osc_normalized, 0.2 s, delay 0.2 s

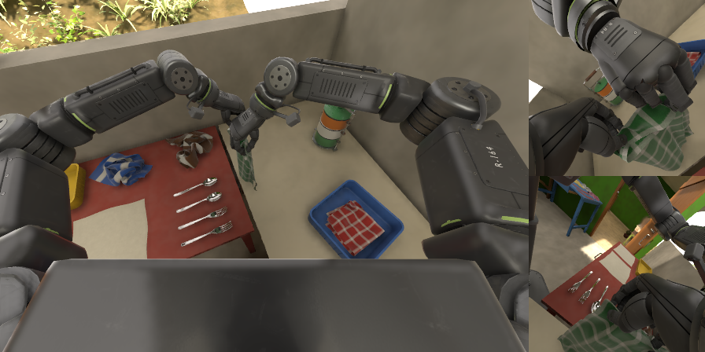R 426 50 1096, -1 1 -100, -38 92 1, 0, tips 14 35 103, 19 48 105, 4 47 104, -8 36 47, -18 35 43. L 515 85 1096, 1 -1 -100, -38 92 -1, 0, tips 14 -34 103, 19 -47 105, 5 -45 104, -9 -36 47, -18 -35 42. Base. Head 0 60. Camera 121 1 1481, 50 0 -87, 0 -100 0

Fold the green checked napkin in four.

[0.023, -0.058, -0.062, 0.000, 0.000, 0.000, 1.00, 0.000, 0.000, 0.000, 0.000, 0.000, 0.000, 0.000, 0.000, 0.000, 0.000, 0.000, 0.000, 0.000, 0.000, 0.000, 0.023, -0.054, -0.064, 0.000, 0.000, 0.000, 1.00, 0.000, 0.000, 0.000, 0.000, 0.000, 0.000, 0.000, 0.000, 0.000, 0.000, 0.000, 0.000, 0.000, 0.000, 0.000, 0.000, 0.000, 0.000, 0.000, 0.000]
